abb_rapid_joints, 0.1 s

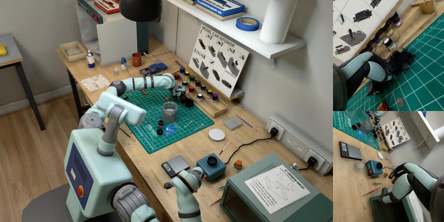R joints 25 83 58 140 140 -114 57, 392 -300 986, 27 -6 -96, 81 56 20, 19, tips 14 17 91, 14 62 92, 5 37 62. L joints 99 67 -69 67 92 -64 49, 768 331 815, 5 -3 -100, -100 -5 -5, 1, tips 12 -32 105, 19 -46 106, 7 -46 105. Torso joints 73. Base. Camera -71 -731 1889, 43 62 -66, 84 -54 3
T_ROB_R: MoveAbsJ [24.8,82.9,57.9,139.6,139.8,-113.7,56.6], vmax, fine, tool0;
T_ROB_R: g_MoveTo 19.4;
T_ROB_R: Set_thumb [13.6,17.2,90.6];
T_ROB_R: Set_index [14.2,61.6,92.0];
T_ROB_R: Set_middle [5.3,36.7,62.0];
T_ROB_L: MoveAbsJ [98.7,67.2,-69.3,67.1,92.2,-63.8,48.9], vmax, fine, tool0;
T_ROB_L: g_MoveTo 0.9;
T_ROB_L: Set_thumb [12.4,-32.4,104.5];
T_ROB_L: Set_index [19.3,-45.6,105.8];
T_ROB_L: Set_middle [6.7,-46.1,105.1];
Set_torso [72.9];
Set_base [0.0,0.0,0.0];

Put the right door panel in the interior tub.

T_ROB_R: g_MoveTo 19.3;
T_ROB_R: Set_thumb [13.6,17.0,90.6];
T_ROB_R: Set_index [14.1,61.7,92.0];
T_ROB_R: Set_middle [5.3,36.7,61.8];
T_ROB_L: g_MoveTo 11.2;
T_ROB_L: Set_thumb [12.4,-26.8,104.5];
T_ROB_L: Set_index [18.8,-52.1,105.8];
T_ROB_L: Set_middle [6.6,-51.8,105.0];
